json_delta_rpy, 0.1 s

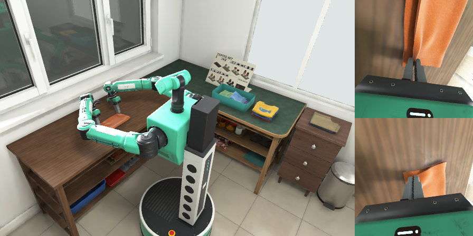R 672 -144 791, -37 1 -93, -93 2 37, 2. L 672 65 789, -37 0 -93, -93 1 37, 5. Base. Camera -541 1024 1963, 40 -70 -60, -85 -53 5

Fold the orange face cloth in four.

{"right": {"position": {"x": 1.5, "y": -0.2, "z": -0.9}, "rotation": {"roll": 0.0, "pitch": 0.3, "yaw": 0.0}, "grip": 0.00}, "left": {"position": {"x": 0.8, "y": 0.3, "z": -0.8}, "grip": 0.06}}
